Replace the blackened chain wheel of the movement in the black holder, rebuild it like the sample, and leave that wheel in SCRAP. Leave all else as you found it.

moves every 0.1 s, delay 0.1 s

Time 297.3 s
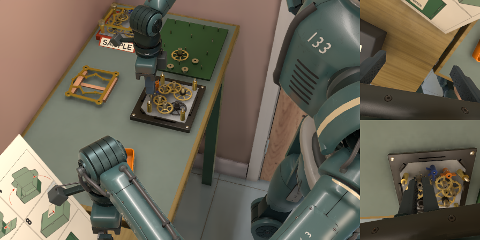C547 R482715481499600500513500599010e530631534 L472702368500600500504500600110e520659311

R516486517e520490516
R526491528
R532495536
R535499539
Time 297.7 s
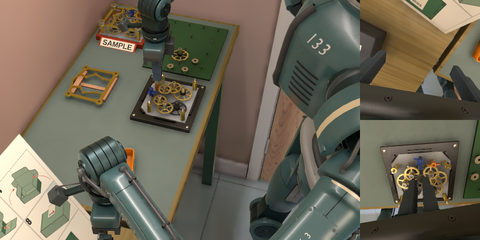C547 R491710490499600500513500599010e544629543 L472703368500600500504500600110e520659311

R536502539
R536505538
R535508538499500500500
R532513536
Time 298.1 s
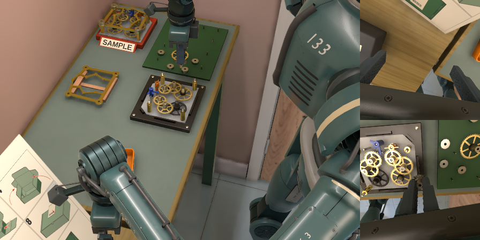C547 R505711505499600500513500599010e561630549 L472702368500600500504500600110e520659311

R529516531
R520518522
R512518513
R505514506
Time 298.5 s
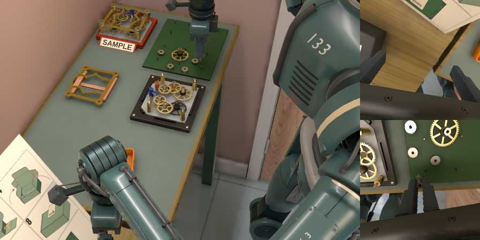C547 R518718519499600500512501599010e579631550 L472702368500600500504500600110e520659311

R501508502
hold
R499501499
hold
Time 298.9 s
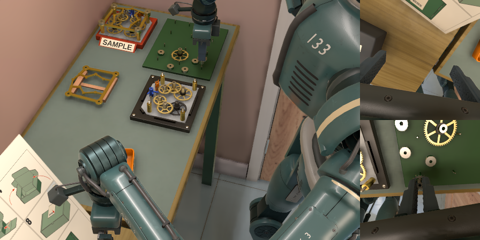C547 R518721520500600500512500599010e578631550 L472702368500600500504500600110e520659311

R500500500
hold
hold
R501502500
R501505500
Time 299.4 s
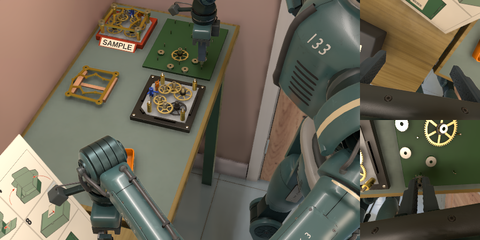C547 R518721520500600500512500599010e578631550 L472702368500600500504500600110e520659311

R501507501
R500508501
R500509500
R500509500
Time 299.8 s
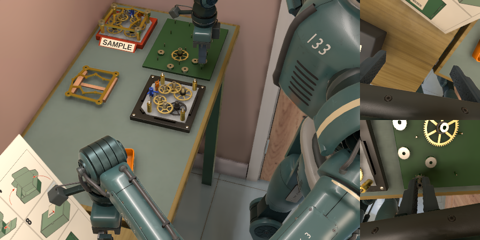C547 R519725520500600500512500599010e576631550 L472702368500600500504500600110e520659311

R500505500
hold
hold
R500500500500501500510
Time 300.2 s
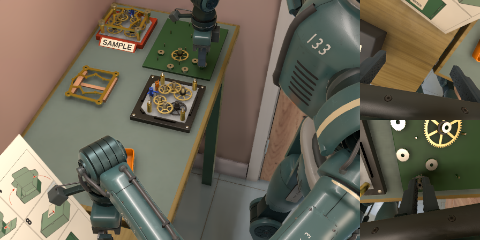C547 R519727520500600500512500599010e576631550 L472702368500600500504500600110e520659311

R500500500500501500508
R500500500500500500500
hold
R500496500
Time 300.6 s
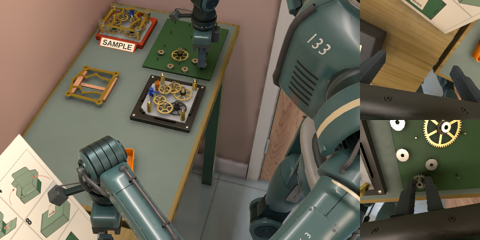C547 R519727520499600500513500599018e576631550 L472702368500600500504500600110e520659311

R500489500
R498482497500502500500
R494477492500505500500
R487478483500507500500
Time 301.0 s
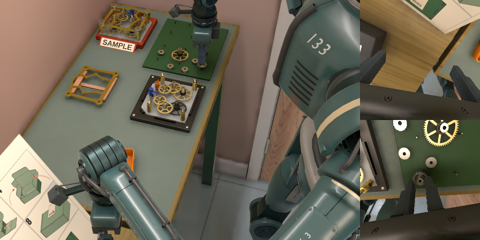C547 R518721519499600500515500599018e578631550 L472702368500600500504500600110e520659311

R479482471501508499500e468497499
R473487463501508499500e453496495
R470492461501508500500e448496491
R470498461500508500500
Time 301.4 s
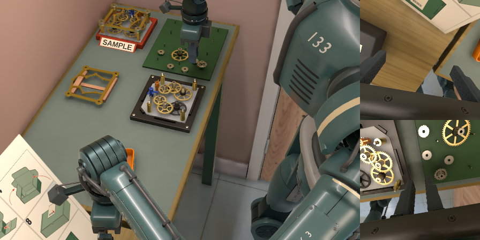C547 R508714506500600500527500596018e561629549 L472702368500600500504500600110e520658311

R470501460500508500500
R470504461500508500500
R472508463500508500500
R476510469500508500500
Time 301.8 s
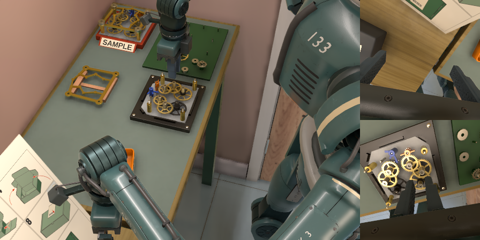C547 R495715489500600500538500592018e539631540 L472702368500600500504500600110e520659311

R484512478500508500500e473503482
R491510488500507501500e485502489
R496505495
hold
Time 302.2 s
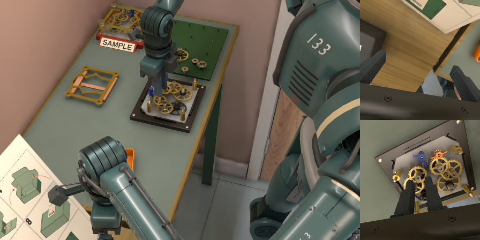C547 R488719481500600500548500588018e531632535 L472702368500600500504500600110e520659311

hold
hold
R500507501
R500514501
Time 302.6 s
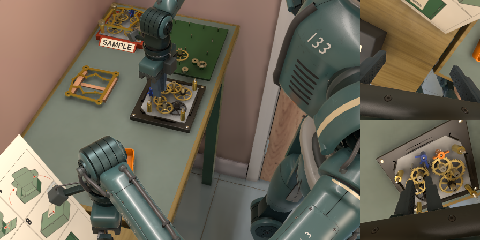C547 R488720481499600500548500588018e531633535 L472702368500600500504500600110e520659311

R501514500
R500510500
R500506500
R500503500
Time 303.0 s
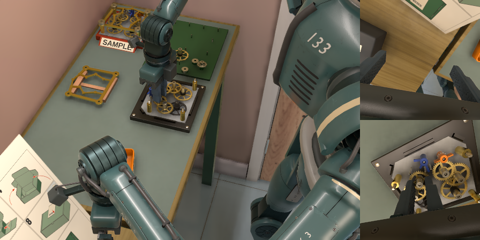C547 R488725481499600500548500588018e530635534 L472702368500600500504500600110e520659311

hold
hold
R500500500500500500482
hold
hold
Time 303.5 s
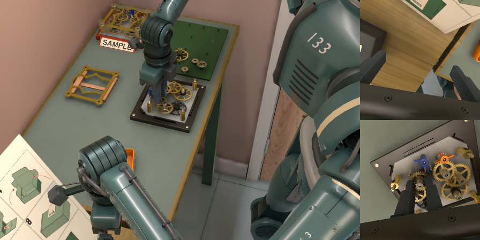C547 R488725481499600500548500588011e530635534 L472702368500600500504500600110e520659311

hold
hold
R500496500
R500492500
R500486500
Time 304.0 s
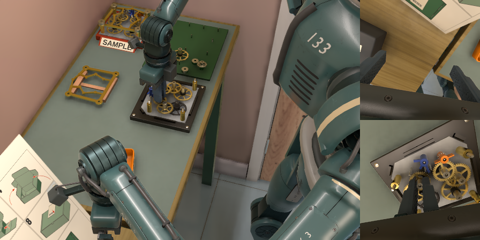C547 R488724481499600500548500588010e530634534 L472702368500600500504500600110e520659311

R500482500
R500479500
R500478502
R499482510
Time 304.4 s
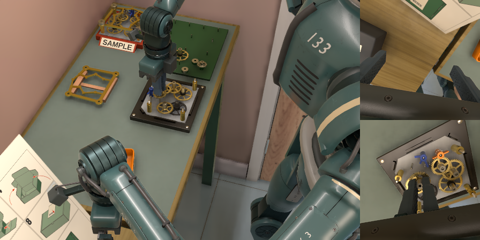C547 R488716481499600500548501588010e533631536 L472702368500600500504500600110e520659311

R498486521
R498491535e521493514
R497495545e525494515
R496500549e526498514
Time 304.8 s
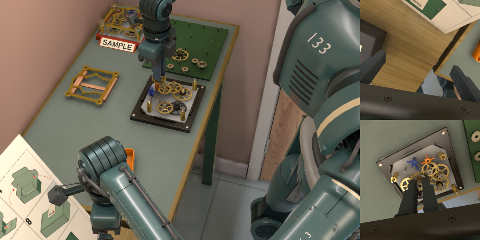C547 R488710492499600500548500588010e541628542 L472702368500600500504500600110e520659311

R496503549500500500500e524500512
R496506549
R496508548500500500500
R497513545
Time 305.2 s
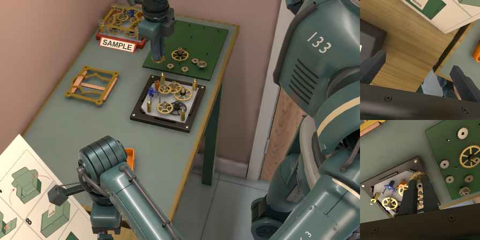C547 R487712514500600500548500588010e551629546 L472702368500600500504500600110e520659311

R497517540
R498518528
R498517516
R499513506
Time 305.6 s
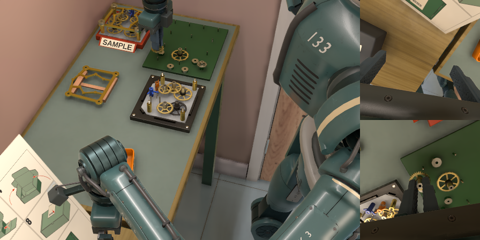C547 R486719529500600500548500588010e552631546 L472702368500600500504500600110e520659311

R500508501
R500504500
hold
hold
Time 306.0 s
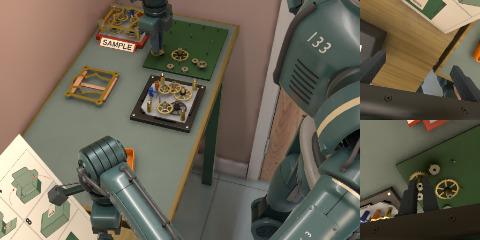C547 R486722530500600500547500588010e551632546 L472702368500600500504500600110e520659311

hold
R500501499
R500504499
R500506499
R501507500
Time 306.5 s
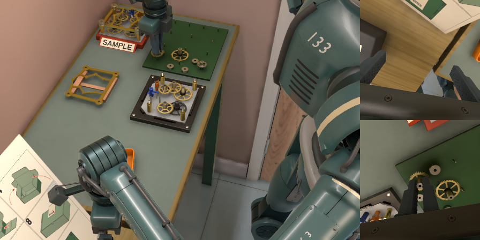C547 R486724530500600500547500588010e551633546 L472702368500600500504500600110e520659311

R500508500
R500509500
R500506500
R500502500
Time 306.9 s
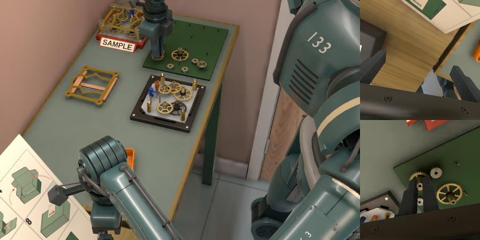C547 R486727530500600501547500588010e550634545 L472702368500600500504500600110e520659311

hold
hold
R500500500499500500510
R500500500499500500508
hold
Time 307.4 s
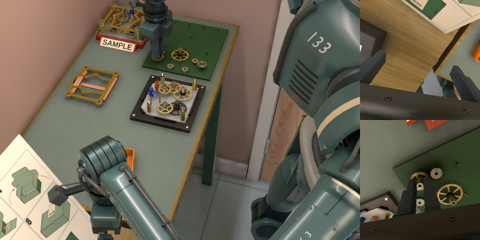C547 R486727530500600500547500588018e550634545 L472702368500600500504500600110e520659311

hold
R500496500
R500489500
R500482497e503492502
R501478491
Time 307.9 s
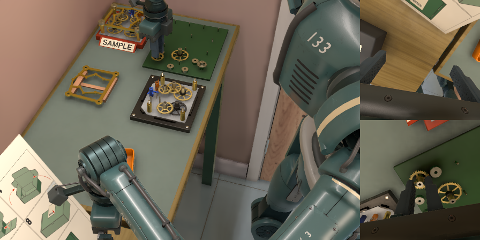C547 R486724530500600500548500588018e551632546 L472702368500600500504500600110e520659311

R503479480
R505482468
R505486459501500500500
R506491455
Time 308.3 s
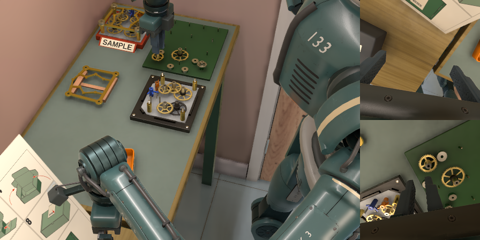C547 R487715519499600500548501588018e551630546 L472702368500600500504500600110e520659311

R506495454e484497494
R507498455e480497491
R506500455
R506502454500500499500
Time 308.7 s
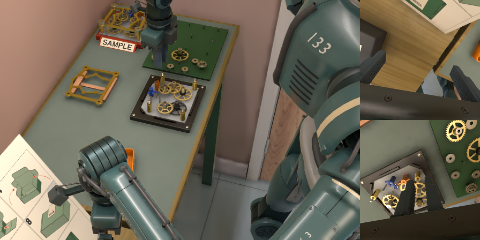C547 R489713499499600500548500588018e543629542 L472702368500600500504500600110e520659311

R506504456
R506507458
R505509465
R504511476
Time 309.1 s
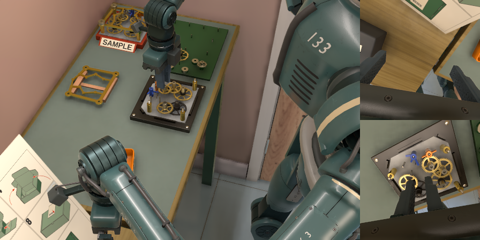C547 R491716480500600500548500588018e532632535 L472702368500600500504500600110e520659311

R502509487
R501505495
hold
hold
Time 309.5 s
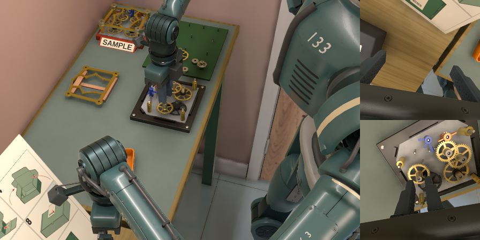C547 R492719475500600500548500588018e529634534 L472702368500600500504500600110e520659311

R499507500e496501496
R499514499e495504495
R499514499e496505496
R500510500
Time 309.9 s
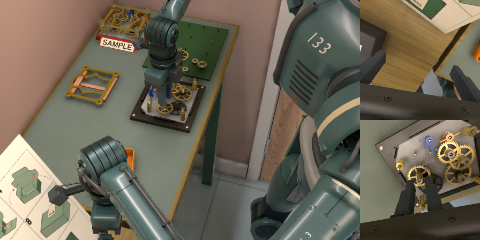C547 R492723474500600500548500588018e528635532 L472702368500600500504500600110e520659311

R500506500
R500503500
hold
hold
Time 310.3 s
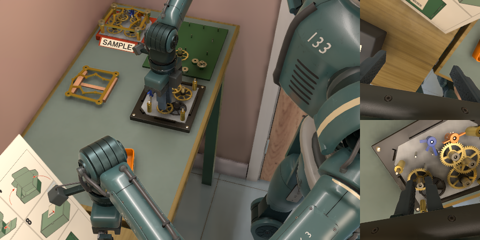C547 R492725474500600500547500588018e528636532 L472702368500600500504500600110e520659311

R500500501500500500482
hold
R500500500
hold
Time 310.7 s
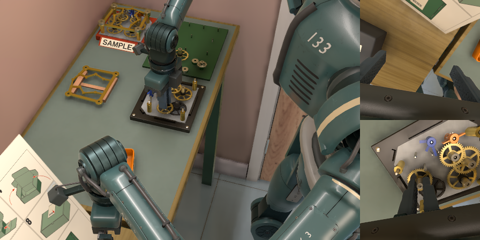C547 R492725475500600500547500588010e528636532 L472702368500600500504500600110e520659311

hold
R500496500
R500492500
R500486500
R500482500
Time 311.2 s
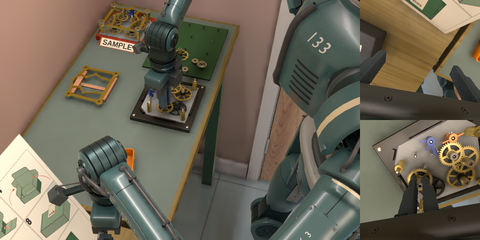C547 R492723475500600500548500588010e528634533 L472702368500600500504500600110e520659311

R500479500
R500478502
R500482511
R499487522
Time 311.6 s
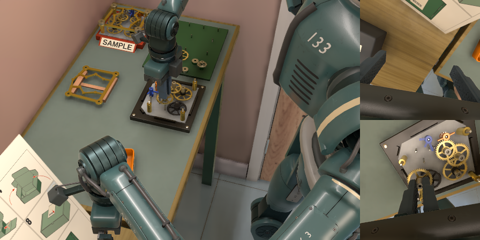C547 R492715475500600500548500588010e530632534 L472702368500600500504500600110e520659311

R499492534e523491517
R498495544
R498497549
R498499550500500500500
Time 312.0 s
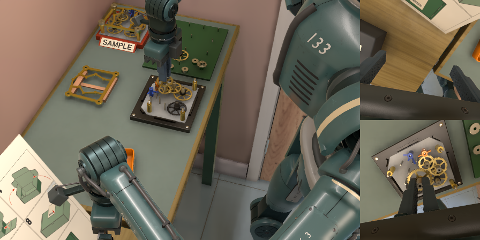C547 R492710492500600500548500588010e544628543 L472702368500600500504500600110e520659311

R498501549
R498502549
R498503549500500500500
R498505549
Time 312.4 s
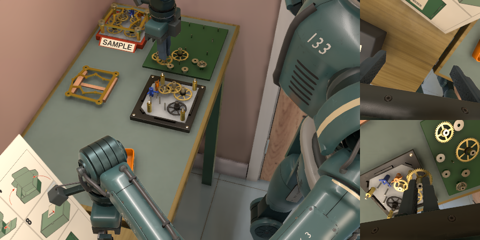C547 R491711514500600500548500588010e555629547 L472702368500600500504500600110e520659311

R497507549e513500504
R497508548e509498503
R497511545500500501500
R498514541
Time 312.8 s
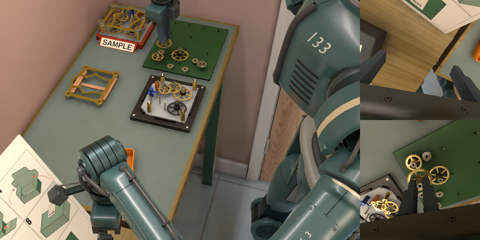C547 R491714535500600500548500588010e560629548 L472702368500600500504500600110e520659311

R499517530
R499517518
R499512507
R500507502
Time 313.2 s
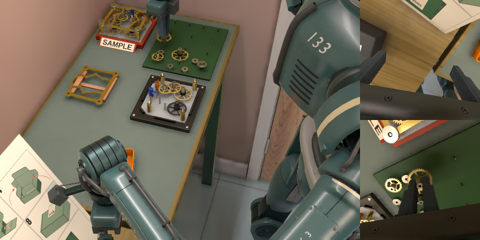C547 R491721546500600500547500588010e558631548 L472702368500600500504500600110e520659311

hold
R500501499
hold
hold
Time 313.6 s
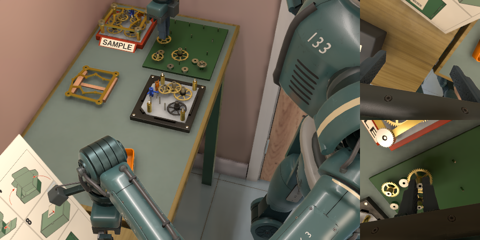C547 R491722546500600500547500588010e558631548 L472702368500600500504500600110e520659311

R501502500
R501505501
R500507501
R500507500
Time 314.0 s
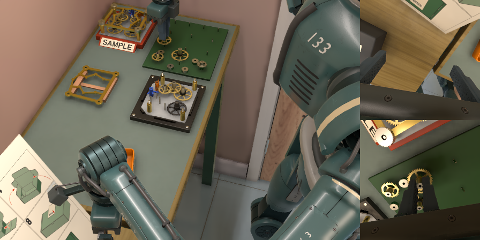C547 R491723547500600500547500588010e557632548 L472702368500600500504500600110e520659311

R500508500
R500509500
R500506500
R500502500
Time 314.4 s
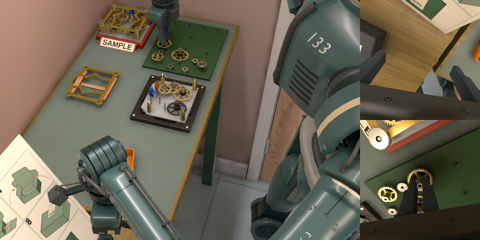C547 R491727546500600500547500588010e556633547 L472702368500600500504500600110e520659311

hold
hold
R500501500500501500510
R500501500500501500508
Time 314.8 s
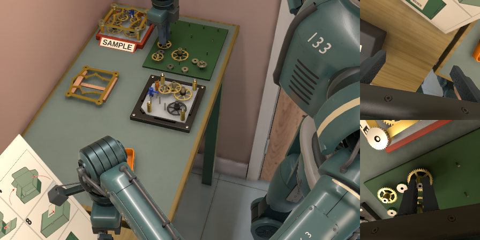C547 R491727546500600500548500588015e556633547 L472702368500600500504500600110e520659311

R500500500500500500500
hold
R500496500
R500489500
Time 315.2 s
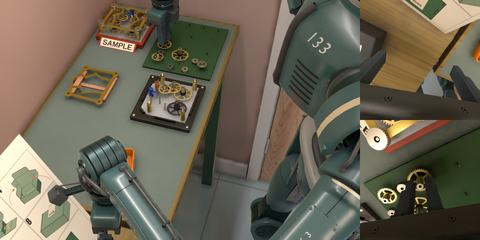C547 R491727546500600500548500588018e556633547 L472702368500600500504500600110e520659311

R501482496
R501478489
R503479477
R505483463
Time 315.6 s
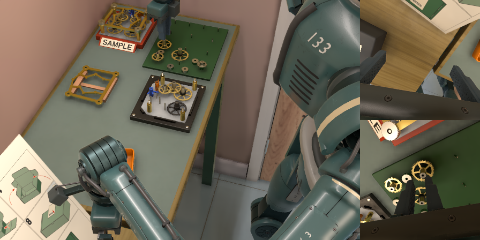C547 R491718541499600500548500588018e560631548 L472702368500600500504500600110e520659311

R508487455
R508490452e495495500
R508494451
R507497450
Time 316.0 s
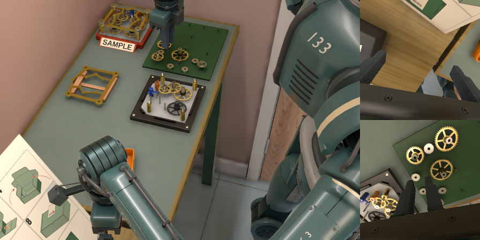C547 R494714521499600500548500588018e559629548 L472702368500600500504500600110e520659311

R508499450500500499500
R508500451
R508501452
R508503452500500500500e471500488
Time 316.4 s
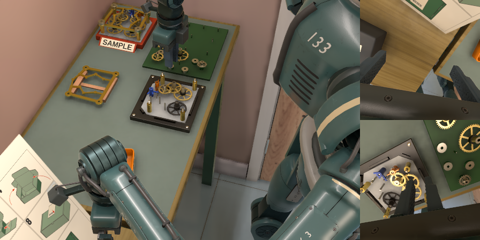C547 R497714499500600500548500588018e550630545 L472702368500600500504500600110e520659311

R507505453
R506506455
R506509462500500499500
R504510473
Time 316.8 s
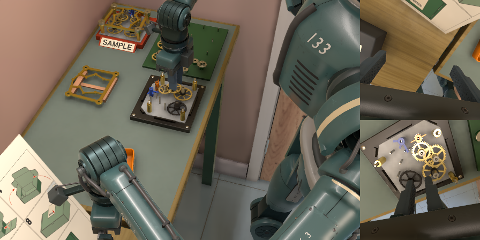C547 R499717480500600500548500588018e536632539 L472702368500600500504500600110e520659311

R503509484500500500500
hold
hold
R500500500
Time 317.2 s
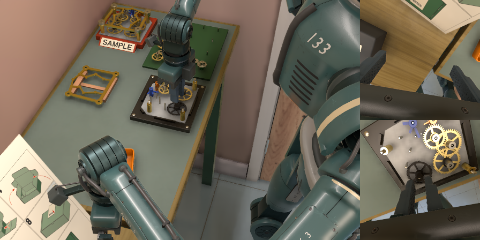C547 R500719475500600500548500588018e533633536 L472702368500600500504500600110e520659311

hold
R500504500
R500511500
R500515500
